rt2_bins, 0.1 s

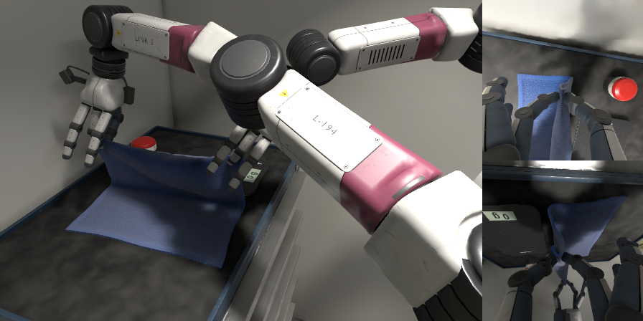R 537 282 1092, 31 47 -83, -79 61 5, 3, tips 0 -17 146, 23 87 140, 0 5 148, -23 88 140. L 713 499 1095, 13 20 -97, 77 -63 -2, 4, tips 0 10 146, 23 -88 140, 0 -12 147, -23 -88 140. Camera -31 522 1425, 80 -36 -48, -41 -91 0

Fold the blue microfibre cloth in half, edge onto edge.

0 129 131 118 131 125 134 255 128 128 128 128 128 128 128 128 128 128 128 128 123 137 118 126 132 137 255 128 128 128 128 128 128 128 128 128 128 128 128
